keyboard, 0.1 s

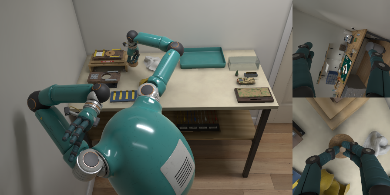R -164 1029 1492, -10 96 26, 63 -15 76, 4, tips 0 -11 145, 12 9 146, -12 10 147. L -282 658 500, -30 13 -95, -25 95 21, 126, tips 0 75 145, 12 -74 147, -12 -74 147. Camera 1131, -5 68 74, 100 7 0

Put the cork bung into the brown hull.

R> a18 r9 s10 i3 j2 x4
